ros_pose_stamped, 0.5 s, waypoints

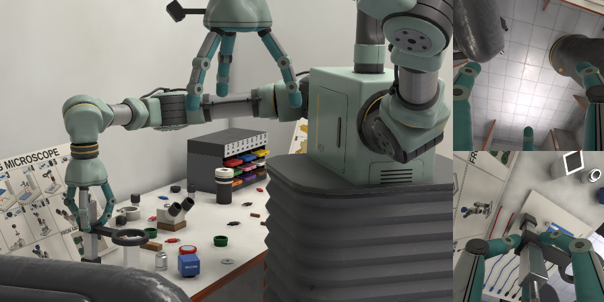R 597 -163 149, -4 1 -100, -72 69 3, 32, tips 0 -20 144, 23 13 145, -23 13 145. L 427 421 505, -1 0 -100, 0 -100 0, 142, tips 0 82 147, 71 -41 147, -71 -41 147. Base. Camera 692 1380 638, -25 -95 -21, -97 25 2
right_pose: {position: {x: 0.5968, y: -0.1625, z: 0.1489}, orientation: {x: 0.392, y: -0.920, z: -0.009, w: 0.015}}
right_gripper: {position: 0.0324}
right_thumb: {thumb_x: 0.0000, thumb_y: -0.0205, thumb_z: 0.1443}
right_index: {index_x: 0.0228, index_y: 0.0129, index_z: 0.1452}
right_middle: {middle_x: -0.0227, middle_y: 0.0125, middle_z: 0.1453}
left_pose: {position: {x: 0.4267, y: 0.4210, z: 0.5052}, orientation: {x: -1.000, y: 0.000, z: 0.005, w: 0.001}}
left_gripper: {position: 0.1421}
left_thumb: {thumb_x: 0.0000, thumb_y: 0.0820, thumb_z: 0.1466}
left_index: {index_x: 0.0711, index_y: -0.0411, index_z: 0.1465}
left_middle: {middle_x: -0.0711, middle_y: -0.0410, middle_z: 0.1465}
base: {forward: 0.0000, left: 0.0000, turn_left: 0.000}

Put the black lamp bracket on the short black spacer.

right_pose: {position: {x: 0.5963, y: -0.1638, z: 0.1356}, orientation: {x: 0.391, y: -0.920, z: -0.009, w: 0.017}}
right_gripper: {position: 0.0372}
right_thumb: {thumb_x: 0.0000, thumb_y: -0.0235, thumb_z: 0.1445}
right_index: {index_x: 0.0258, index_y: 0.0146, index_z: 0.1454}
right_middle: {middle_x: -0.0253, middle_y: 0.0139, middle_z: 0.1456}
left_pose: {position: {x: 0.4264, y: 0.4207, z: 0.5054}, orientation: {x: -1.000, y: 0.000, z: 0.005, w: 0.001}}
base: {forward: 0.0000, left: 0.0001, turn_left: 0.000}
